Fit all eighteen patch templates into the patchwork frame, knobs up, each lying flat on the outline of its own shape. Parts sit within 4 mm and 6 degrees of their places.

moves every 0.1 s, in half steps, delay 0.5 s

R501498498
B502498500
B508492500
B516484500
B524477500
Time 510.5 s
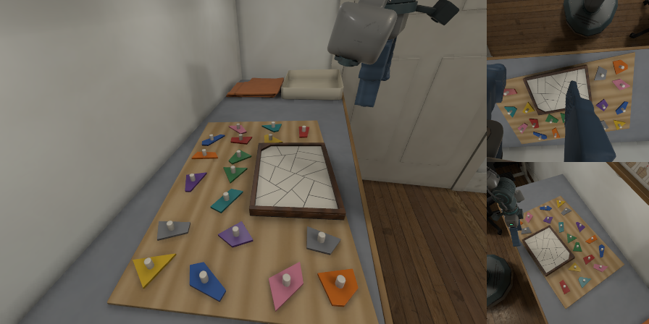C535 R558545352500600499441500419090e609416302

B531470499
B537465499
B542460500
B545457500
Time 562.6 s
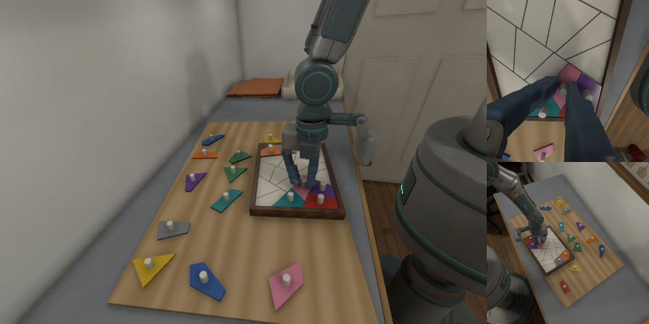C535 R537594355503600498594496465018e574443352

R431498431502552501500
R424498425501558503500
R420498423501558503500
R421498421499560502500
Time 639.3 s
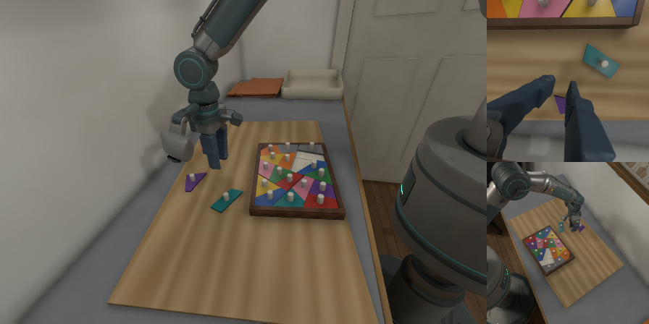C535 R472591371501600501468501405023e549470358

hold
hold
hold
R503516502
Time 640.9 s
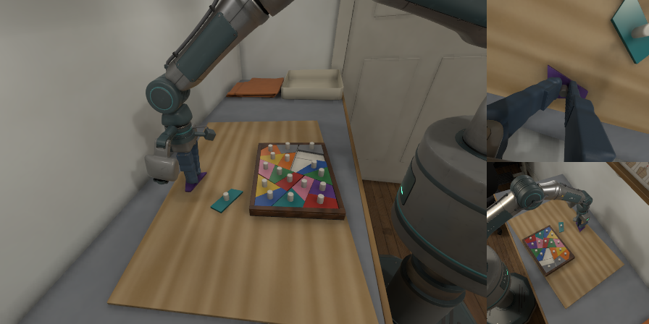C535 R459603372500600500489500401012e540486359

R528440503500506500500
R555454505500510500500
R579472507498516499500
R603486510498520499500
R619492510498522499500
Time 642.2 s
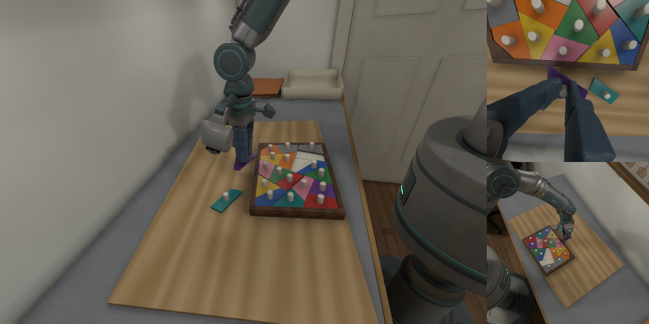C535 R507590376498600498458498409012e565451362

R560502505499512497500
R533508503499506497500
R513524501
R504532500
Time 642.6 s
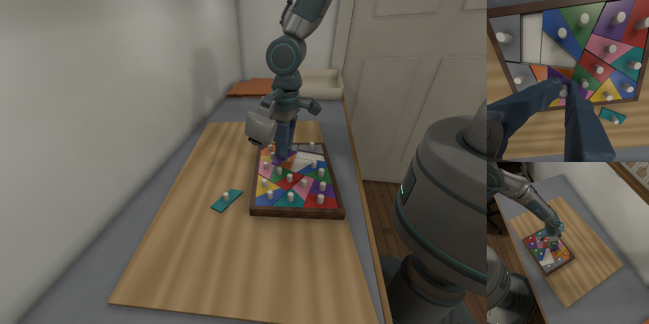C535 R529590378498600498445497416012e577442363

R500522500
hold
hold
hold
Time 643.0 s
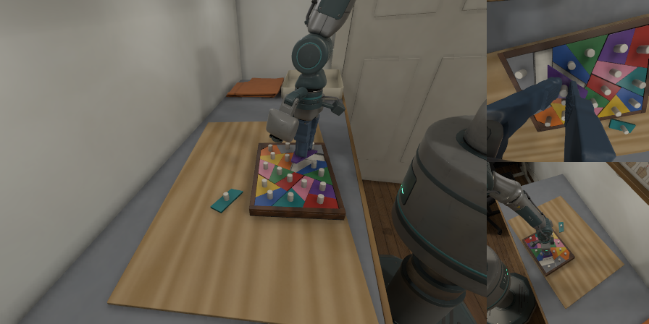C535 R538592379499600498440497420012e579442365

R503506499
R501516498
R500512496
R499504495
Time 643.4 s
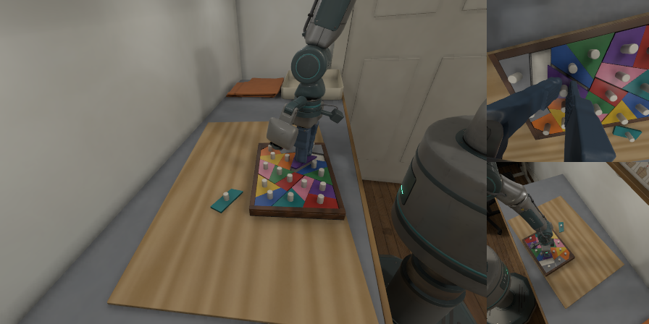C535 R538595379499600498440497420012e576444366

R500500493
R500500496500500500510
R501500498500500500507
hold
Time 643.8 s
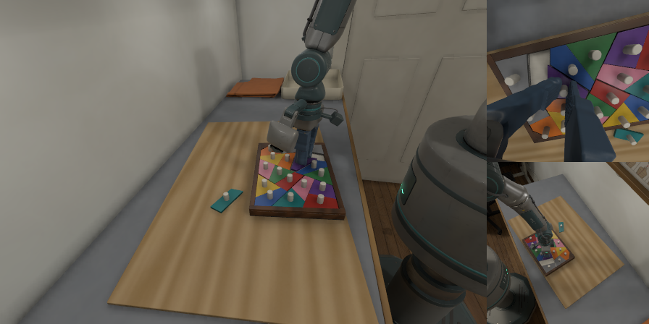C535 R537598379499600498441497420012e574445367

hold
hold
hold
hold
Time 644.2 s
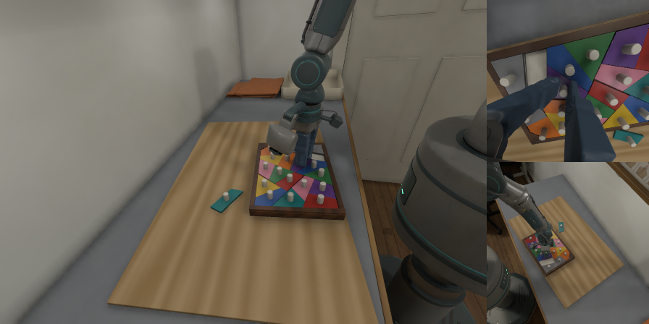C535 R537598378499600498440498420022e574445366

hold
R501476498
R499456497
R496458495
R488474493500500500504
R465488481
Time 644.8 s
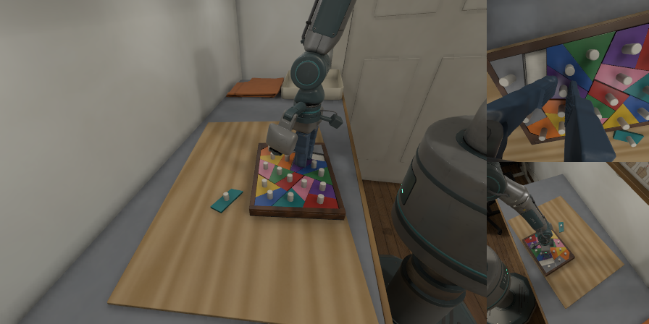C535 R537598378499600498440498420019e574445366

R439494469501500498500
R417498456
R403498447
R398498444502500501500
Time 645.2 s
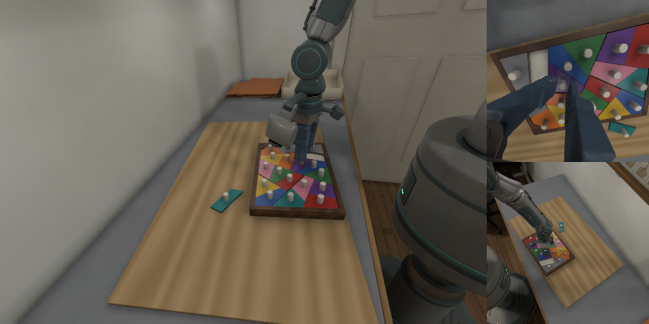C535 R536591377499600498440498420019e579441363

R396498443
R396498443
R399498447499498502500
R414506456
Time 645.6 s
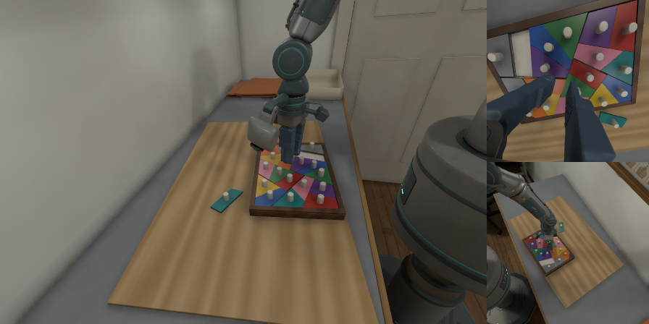C535 R518591368500600499440499420023e571446358

R433518465500500500500
R456522476
R475518487
R490508494
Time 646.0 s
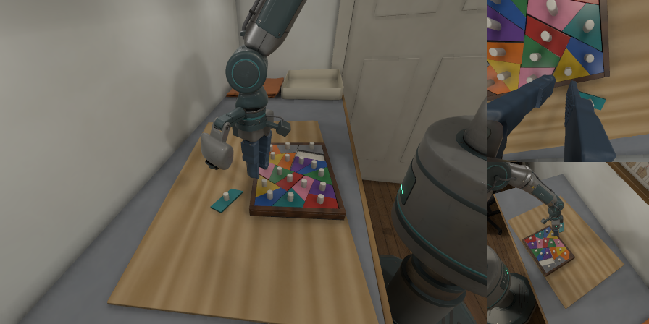C535 R498591357500600500440501420023e560455350

hold
hold
hold
R502516501
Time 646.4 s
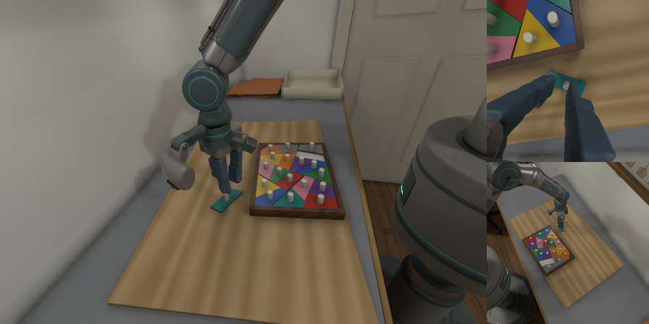C535 R485595350502600501441502419023e552463347

R503532502499500502500
R505532503
R504518505499500502485
R505508503
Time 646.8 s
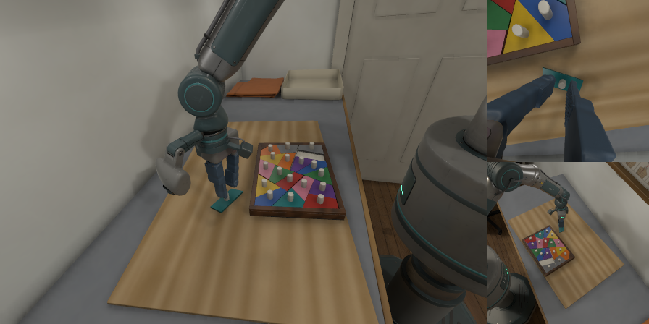C535 R484596349501600500441501419023e552463347

hold
hold
hold
hold
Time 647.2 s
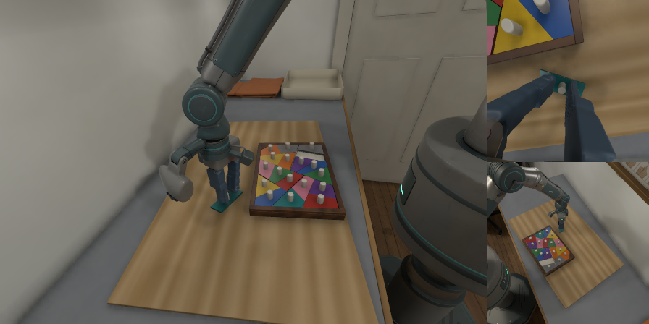C535 R484602350500600500441500419023e550467348

R502494501
R503480499
R504460500
R511446504502504501500
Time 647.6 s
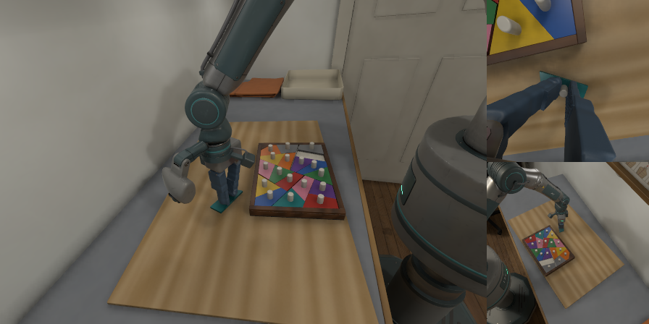C535 R484603350500600500441500419012e550467348

R522442513502512501500
R542454527500526500500
R563472539500538500500
R580486550500550500500
R592494557500558500500
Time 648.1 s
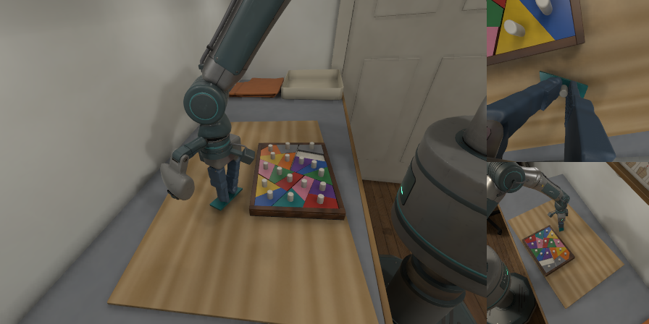C535 R485598350500600500441500420012e553462348

R597498560500560500500
R597498560500560500500
R596498562500560500500
R598498563500560500500
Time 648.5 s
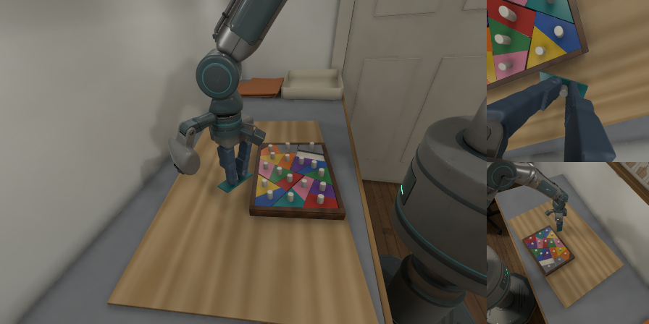C535 R495590357499600500424499435012e562453352

R598498563500560500500
R595498559500560500500
R585498553501552498500
R569498545501542498500
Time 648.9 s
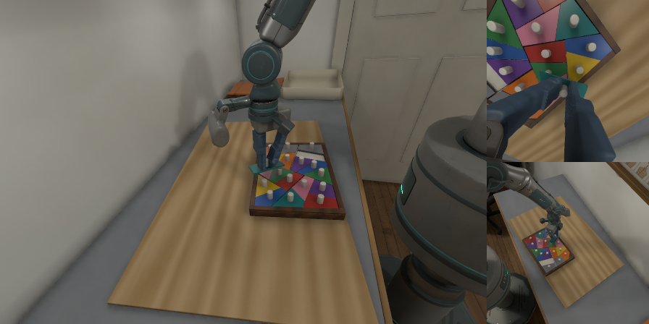C535 R515589370498600500403498476012e572445359

R547502530502528501500
R525508517502516501500
R510522506
R502532501
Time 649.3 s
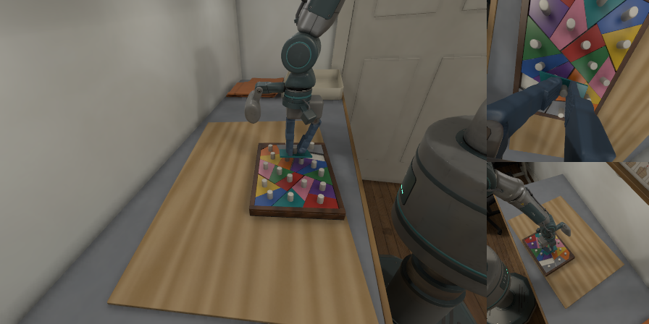C535 R536589383497600500402498521012e581440366

R500524500
hold
hold
hold
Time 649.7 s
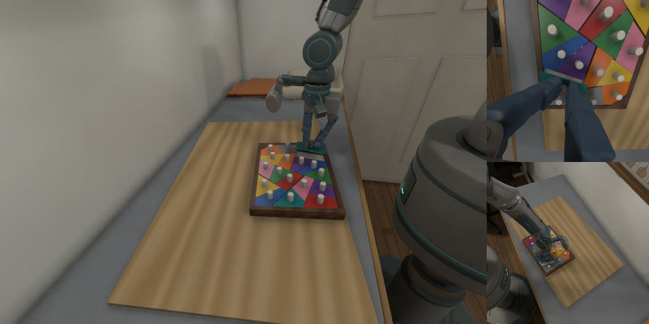C535 R544591389497600501408497539012e583441370

hold
hold
hold
R501498498
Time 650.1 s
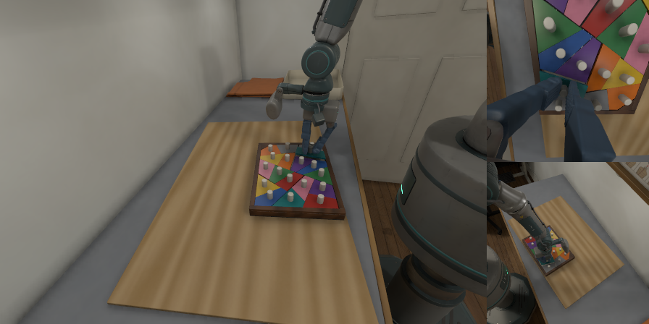C535 R544595389498600501408497539012e580443371

hold
R500498500
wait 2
R503500499
R503502499500502500500
R502506501
R502508501
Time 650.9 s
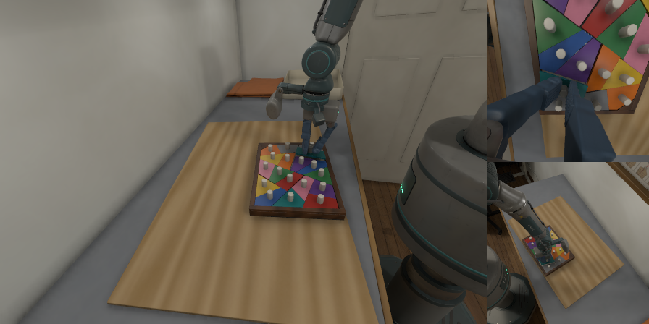C535 R544595389498600501408497539012e580443371

R500508500
R501506498
R503504499
R503500499
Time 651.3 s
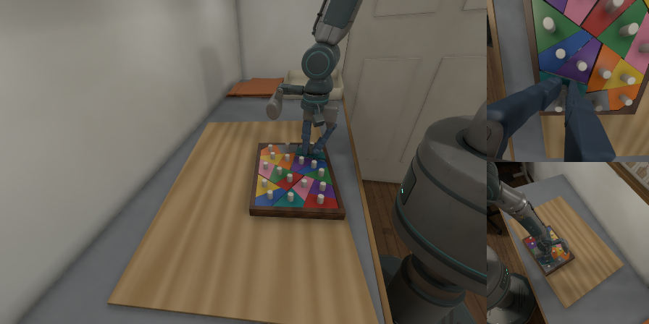C535 R544596389498600501408498540012e579443372

hold
hold
R503500499500500500510
R503500499500500500507
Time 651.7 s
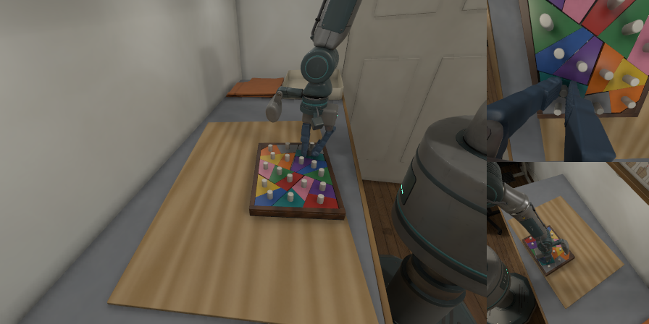C535 R544598389498600501408497540012e578445372

hold
R503498499
R503486499499500497500
R501466498499500495500
R503444499498500496521
R509424496
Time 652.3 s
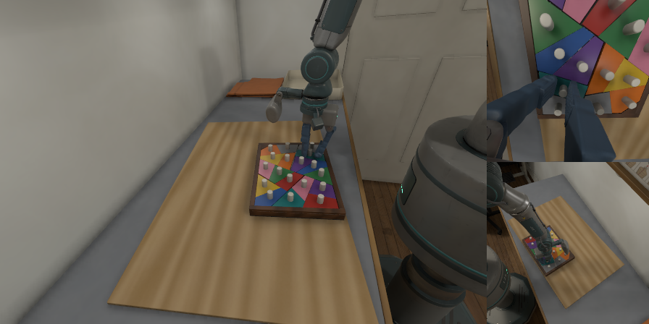C535 R544598389498600501408498540019e578445372

R518412492
R527406486
R534408483
R537416480
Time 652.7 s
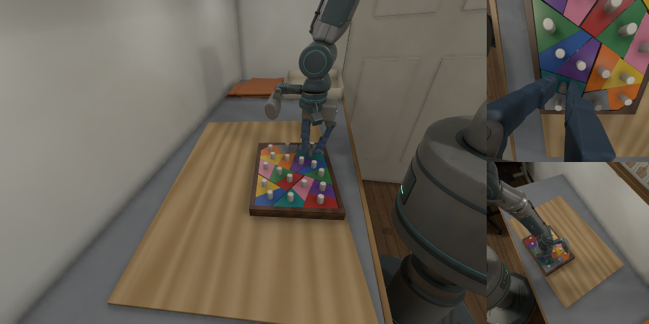C535 R544592389500600500408500540019e582441370

R534432483
R527450486
R519472491499500497500
R509488496
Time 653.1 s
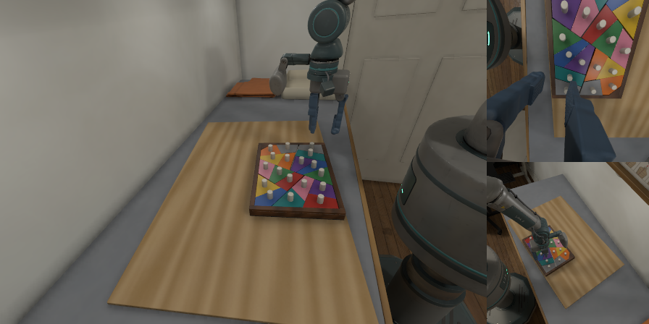C535 R549572387500600500408500540040e600430361

hold
hold
hold
hold
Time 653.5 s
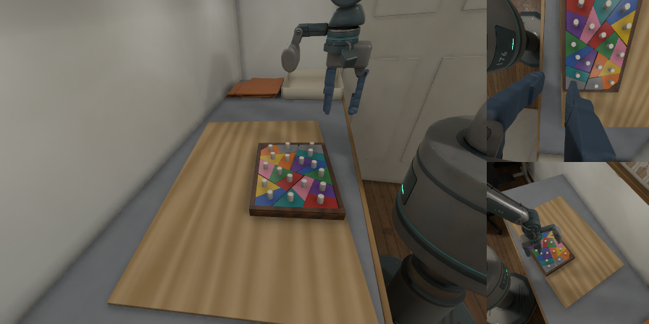C535 R555561384500600500408500540040e613426354

hold
hold
hold
hold
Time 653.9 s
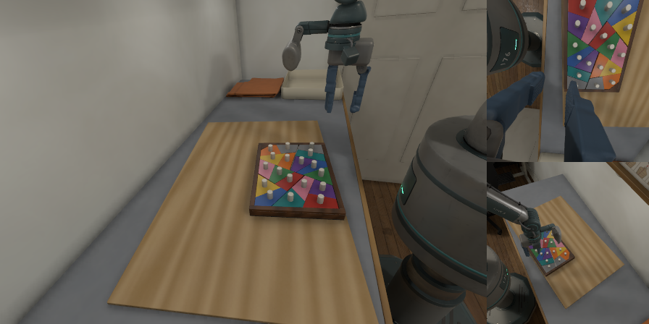C535 R555561384501600500408501540040e613426354

hold
hold
hold
hold
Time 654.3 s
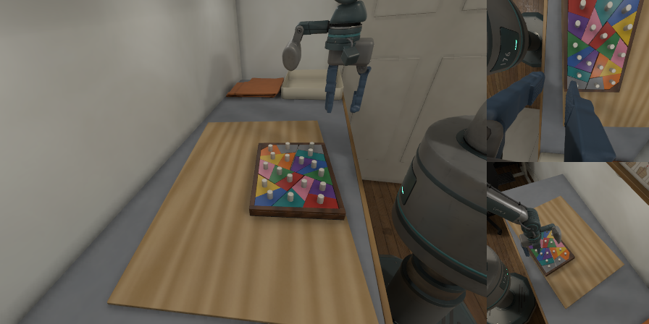C535 R555561384501600500408501540040e613426354

hold
hold
hold
hold
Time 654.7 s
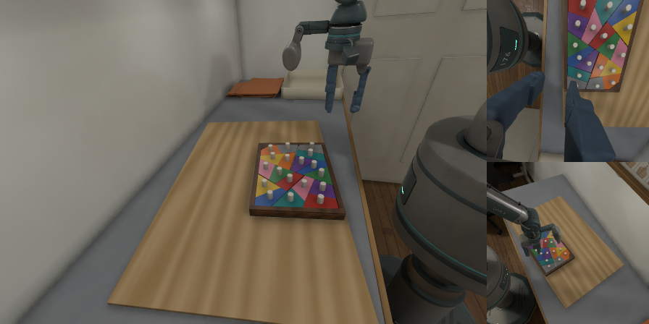C535 R555561384501600500408501540040e613426354

done
